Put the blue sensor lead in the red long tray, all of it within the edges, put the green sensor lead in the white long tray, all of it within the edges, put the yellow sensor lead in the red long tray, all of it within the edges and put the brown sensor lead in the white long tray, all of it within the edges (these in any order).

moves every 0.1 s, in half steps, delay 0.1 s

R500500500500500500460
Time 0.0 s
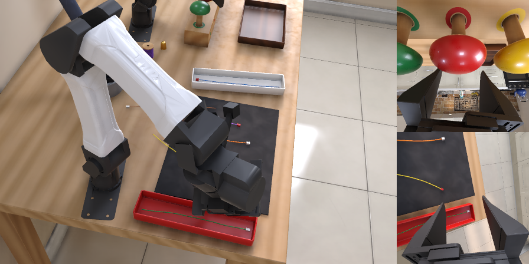C549 R523673374543585532590463477075 L522672536565575490536481591075

R494504501496492500460
R485508501486480498460
R473516500472464498475
R461522497460446495500
R451528490446428493500
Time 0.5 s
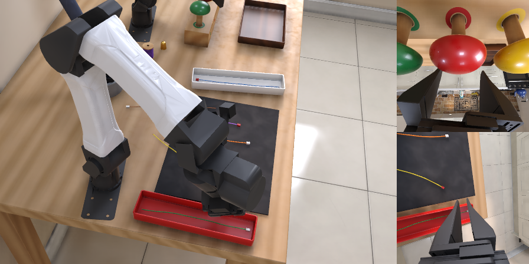C549 R522673374542586530591461486016 L522672536565575490536481591075

R447534481435412489500
R446536471428400488500
R450538462423392488500
R456536450421388489500
R461534443422386491500
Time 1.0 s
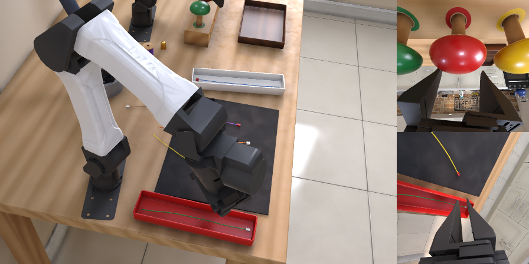C549 R515677373536591520583459537016 L522672536565575490536481591075

R465532437424388495500
R471532436428390497500
R478532442437404499500
R485534452449420500500
R491532462464442500500
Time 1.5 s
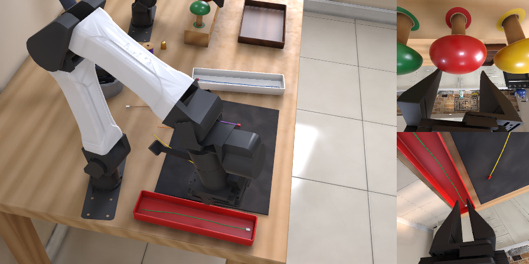C549 R508683366532595504540483590016 L522672536565575490536481591075

R493530477478464500500
R497522486487480500500
hold
R505504493495496498500
R505502493
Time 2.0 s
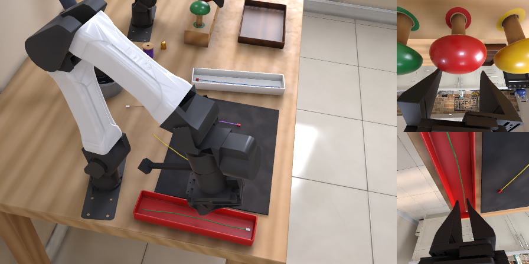C549 R506689363530595498518496598016 L522672536565575490536481591075

hold
R505506493497502499500
R512514492496508497500
R514528491496510497500
R513542494498512496500
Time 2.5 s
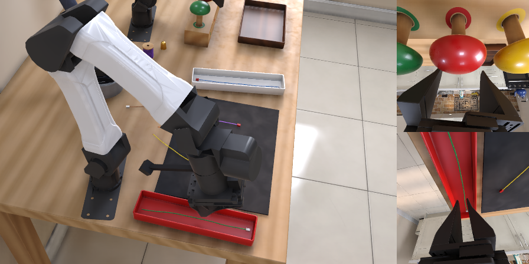C549 R506689363530595498518497598016 L522672536565575490536481591075

R509548496498510496500
R505546497498508496500
R505536497497504499500
R503524496497504499500
R505514496497502499500
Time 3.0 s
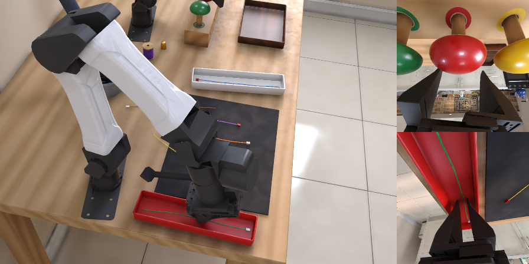C549 R505698363528596498522496597016 L522672536565575490536481591075

hold
hold
R505506496
R505504496497502499490
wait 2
R499504498500502500500
R497502499
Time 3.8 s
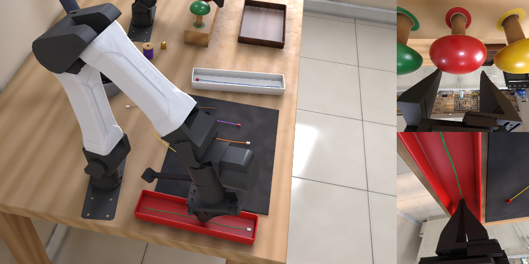C549 R506698363529596497522497597002 L522672536565575490536481591075

R489494505503502505500
R480482510504500509500
R477462511505500511500
R477444511
R478428510
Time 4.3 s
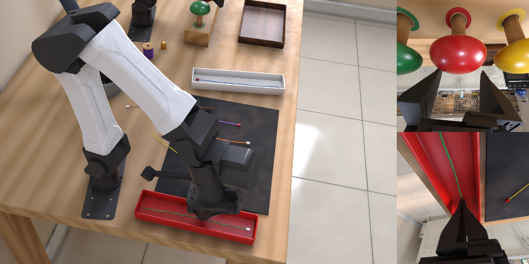C549 R505696363528596497523496597002 L522672536565575490536481591075

R478418510
R480418510
R480424510504500509500
R484442508503500507500
R489458505502500504500
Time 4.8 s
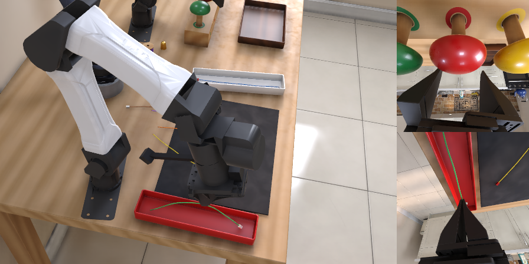C549 R506681363529596497523497597002 L522672536565575490536481591075

R491476504
hold
R495494503
hold
hold
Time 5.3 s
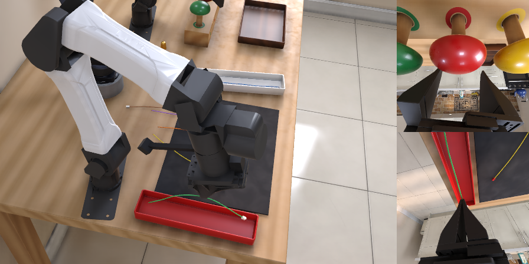C549 R505676363528596497523496597002 L522672536565575490536481591075

hold
hold
hold
hold
hold
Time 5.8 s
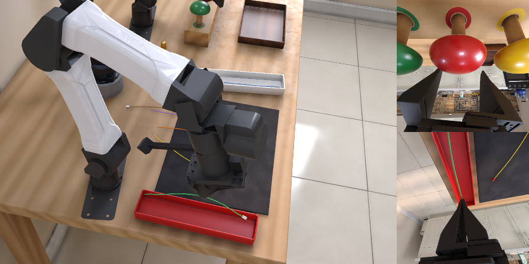C549 R505676363528596497523496597002 L522672536565575490536481591075

hold
hold
hold
hold
hold
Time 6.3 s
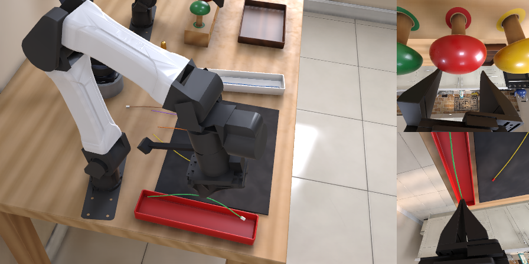C549 R505676363528596497523496597002 L522672536565575490536481591075

hold
hold
hold
hold
hold
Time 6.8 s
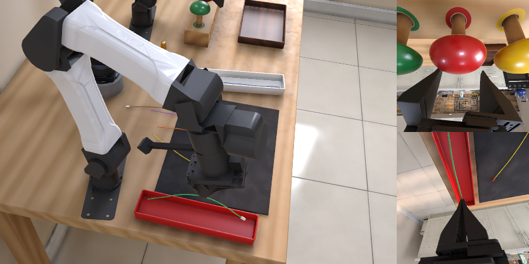C549 R505676363528596497523496597002 L522672536565575490536481591075

R497492508501504502500
R496486520500506504500
R500480538500508504500
R506474557
R512472581497508504500
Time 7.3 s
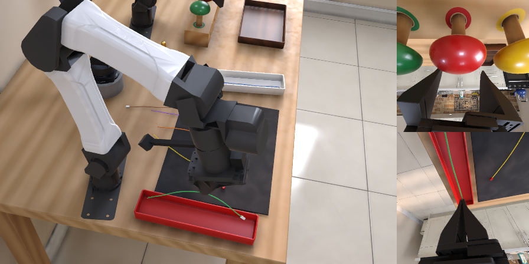C549 R506675366528596497522496597002 L522672536565575490536481591075

R518474600496506502500
R523478616496508500500
R527486625496510500500
R535490632496512497500
R543496635496512495500
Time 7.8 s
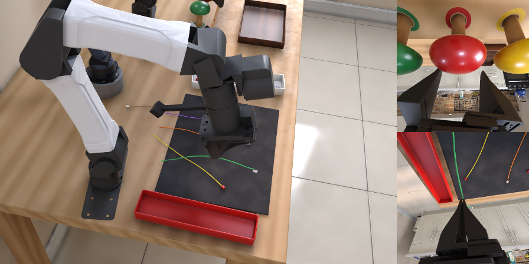C549 R510670385528596498517497598002 L522672536565575490536481591075

R545498638497512493500
R545498638
R539500636497512495500
R535502632496510495500
R531502632495508498500
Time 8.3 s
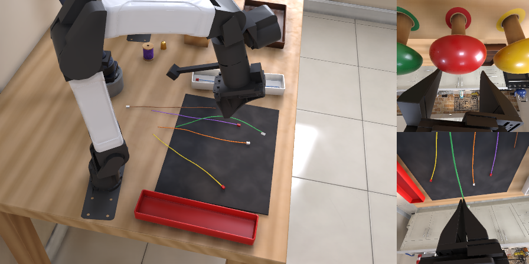C549 R517670410529596497515498599002 L522672536565575490536481591075

R530502630493506499500
R530502630493506499500
R532504629493504499500
R531508627493504499500
R532514625495502498500
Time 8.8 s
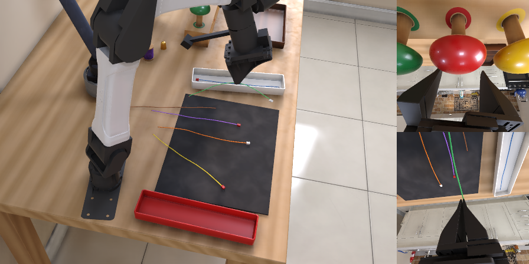C549 R525670440531595496513499599002 L522672536565575490536481591075

R530522617495500498500
R526528603495500498500
R523530584496500497500
R517530563
R514528542498502496500
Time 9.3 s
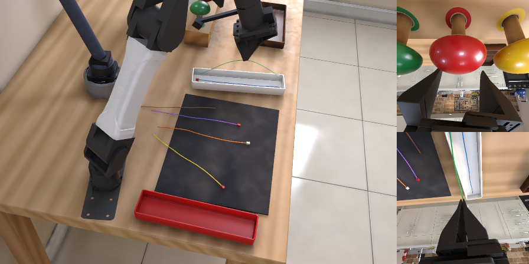C549 R531673464534594497510499599002 L522672536565575490536481591075

R513524527500502496500
R509516514
R512508510
hold
hold
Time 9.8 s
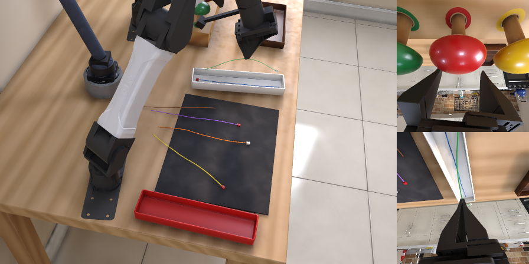C549 R533677470535594497510499599002 L522672536565575490536481591075

hold
hold
hold
hold
hold
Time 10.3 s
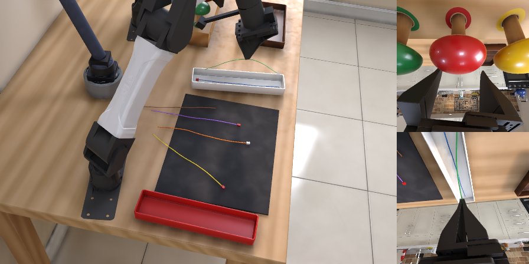C549 R533677470535594497510499599002 L522672536565575490536481591075

hold
R507506510505500496500
R509510518511496495500
R506526522513494494500
R505534524
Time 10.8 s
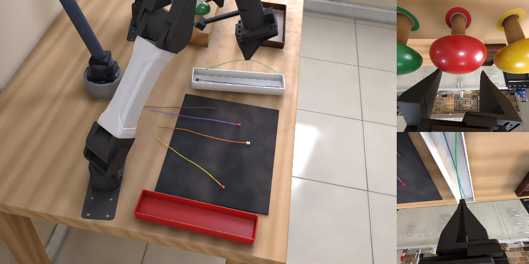C549 R533678470535594497510499599002 L522672536565575490536481591075

R505548524513494494500
R509558522
R509562518509496496500
R507562514507496497500
R506556513505496497500
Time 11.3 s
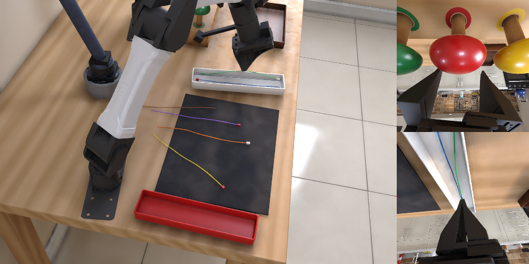C549 R532689471535594500508497600002 L522672536565575490536481591075

R503548510504498498500
R502538508502498499500
R500526504502498499508
hold
hold
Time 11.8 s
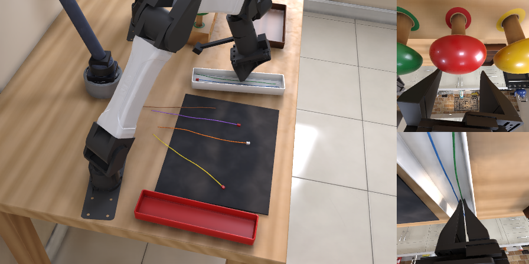C549 R532697471535594501508497600010 L522672536565575490536481591075

hold
hold
hold
hold
hold
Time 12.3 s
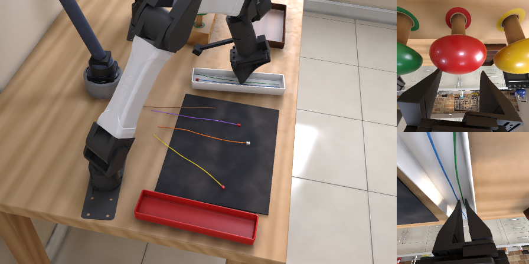C549 R532697471535594501507497600010 L522672536565575490536481591075

hold
hold
hold
hold
R495490494499500503503
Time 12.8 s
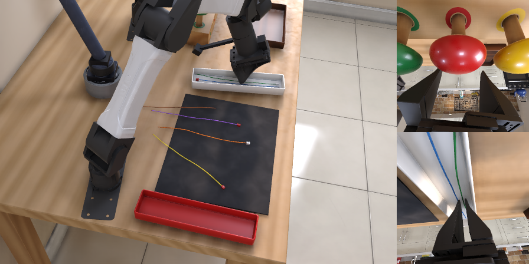C549 R532697471535594501507497600010 L522672536565575490536481591075

R488476484496502506500
R481458478
R476444478
R478444482500502504500
R483454488501502502500
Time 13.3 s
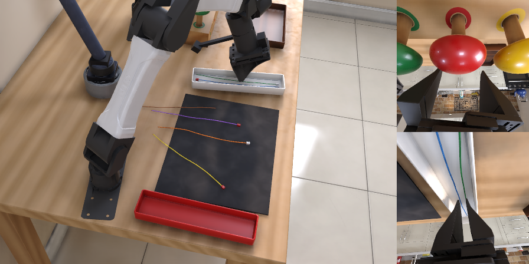C549 R531693469534594500508497600013 L522672536565575490536481591075

R490474494503502501500
R496490500504502500500
R499498503
hold
hold
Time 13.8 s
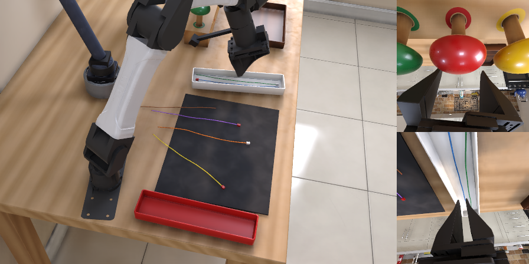C549 R529688468534594500508497600013 L522672536565575490536481591075

hold
hold
hold
hold
hold
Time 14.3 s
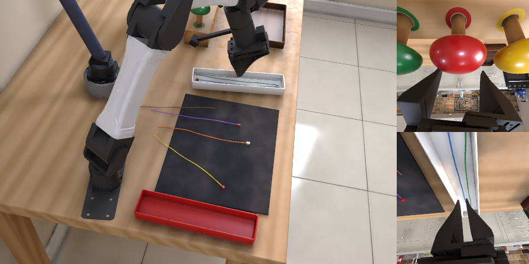C549 R530689468534594500508497600013 L522672536565575490536481591075

hold
hold
hold
hold
hold
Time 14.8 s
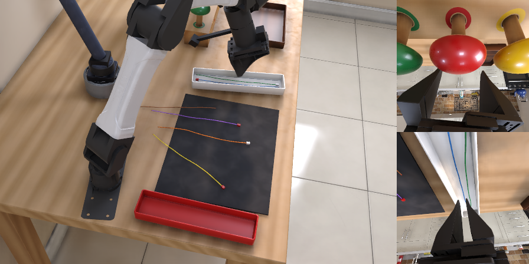C549 R530689468534594500508497600013 L522672536565575490536481591075

hold
R504504509505502497500
R507514510507502497500
R507530510
R505542511
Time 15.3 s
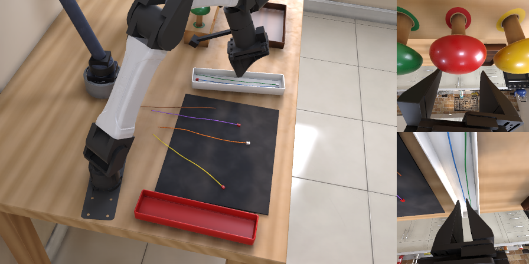C549 R530689468534594500509497600013 L522672536565575490536481591075

R504544509505502497500
R502540508504502500500
R503532507
R501522506503502501500
R500514504
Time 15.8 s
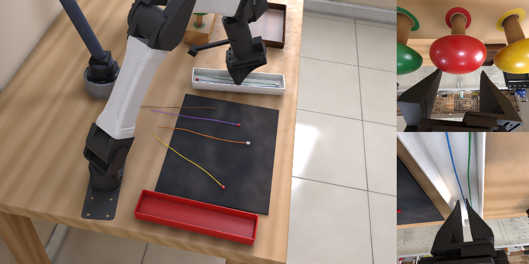C549 R529697467534594500509496600013 L522672536565575490536481591075

hold
hold
R502508504503502501493
hold
hold
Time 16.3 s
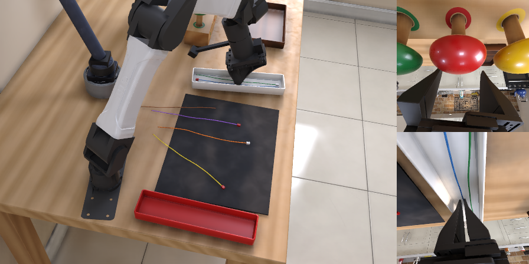C549 R529698467534594501509496599002 L522672536565575490536481591075

R500508504503502501497
hold
R500506504503502501506
R496500500499500503500
R489488492496500506500
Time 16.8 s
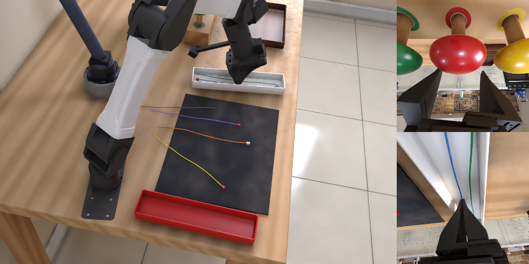C549 R529698468534594501509496599002 L522672536565575490536481591075

R485470487495500507497
R483452484
R483434484495500507506
R486416485
R488410488
